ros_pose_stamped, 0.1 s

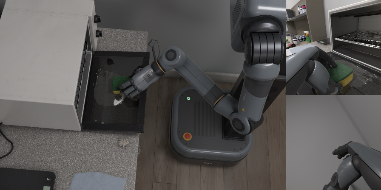R 533 -112 1385, 58 80 -14, 77 -48 43, 96, tips 17 -13 122, 29 106 124, 6 107 125, -18 107 121. L 485 178 946, 60 -10 -80, -44 -87 -22, 43, tips 17 -16 124, 26 -74 125, 6 -78 125, -15 -72 121. Camera 419 884 2312, 0 -44 -90, -100 -8 4
right_pose: {position: {x: 0.5332, y: -0.1115, z: 1.3854}, orientation: {x: -0.580, y: -0.484, z: -0.636, w: 0.162}}
right_gripper: {position: 0.0960}
right_thumb: {thumb_x: 0.0168, thumb_y: -0.0127, thumb_z: 0.1219}
right_index: {index_x: 0.0291, index_y: 0.1059, index_z: 0.1235}
right_middle: {middle_x: 0.0056, middle_y: 0.1070, middle_z: 0.1246}
right_ring: {ring_x: -0.0180, ring_y: 0.1068, ring_z: 0.1211}
left_pose: {position: {x: 0.4846, y: 0.1776, z: 0.9456}, orientation: {x: -0.914, y: 0.249, z: -0.318, w: 0.032}}
left_gripper: {position: 0.0434}
left_thumb: {thumb_x: 0.0175, thumb_y: -0.0163, thumb_z: 0.1238}
left_index: {index_x: 0.0260, index_y: -0.0743, index_z: 0.1246}
left_middle: {middle_x: 0.0056, middle_y: -0.0782, middle_z: 0.1252}
left_ring: {ring_x: -0.0148, ring_y: -0.0716, ring_z: 0.1213}

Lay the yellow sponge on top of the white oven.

right_pose: {position: {x: 0.5334, y: -0.1113, z: 1.3852}, orientation: {x: -0.580, y: -0.484, z: -0.635, w: 0.162}}
left_pose: {position: {x: 0.4850, y: 0.1914, z: 0.9454}, orientation: {x: -0.915, y: 0.248, z: -0.318, w: 0.032}}
left_gripper: {position: 0.0289}
left_thumb: {thumb_x: 0.0166, thumb_y: -0.0220, thumb_z: 0.1230}
left_index: {index_x: 0.0264, index_y: -0.0727, index_z: 0.1245}
left_middle: {middle_x: 0.0056, middle_y: -0.0743, middle_z: 0.1243}
left_ring: {ring_x: -0.0150, ring_y: -0.0701, ring_z: 0.1208}
